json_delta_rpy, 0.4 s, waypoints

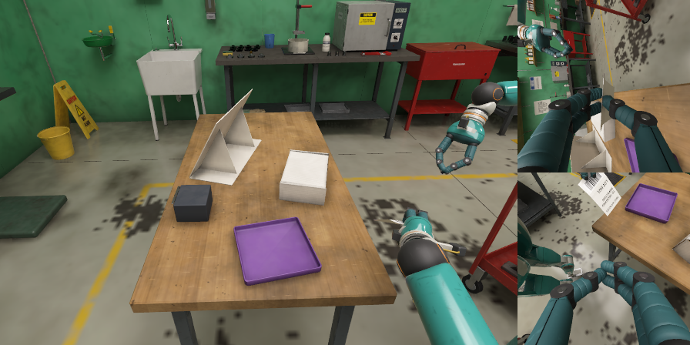R 371 -189 1031, 12 64 -76, 98 -18 0, 0, tips 0 -5 145, 12 4 147, -12 4 146. L 391 94 1010, 19 -88 -43, -9 42 -90, 0, tips 0 5 145, 12 -8 146, -12 -7 146. Base. Camera 351 716 1495, 52 -67 -54, -80 -60 -2

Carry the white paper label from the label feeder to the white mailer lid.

{"right": {"position": {"x": 0.3, "y": -1.5, "z": -0.4}, "rotation": {"roll": 0.1, "pitch": 0.0, "yaw": 0.0}, "thumb": {"thumb_x": 0.0, "thumb_y": 2.8, "thumb_z": -1.0}, "index": {"index_x": 0.0, "index_y": -2.2, "index_z": -0.6}, "middle": {"middle_x": 0.0, "middle_y": -1.2, "middle_z": -0.6}}, "left": {"position": {"x": 0.1, "y": -1.6, "z": 0.2}, "rotation": {"roll": 0.1, "pitch": 0.0, "yaw": 0.0}, "thumb": {"thumb_x": 0.0, "thumb_y": -9.8, "thumb_z": -4.9}, "index": {"index_x": 0.0, "index_y": 7.6, "index_z": -3.5}, "middle": {"middle_x": 0.0, "middle_y": 7.8, "middle_z": -3.7}}, "base": {"forward": 7.5, "left": -20.1, "turn_left": 1.5}}
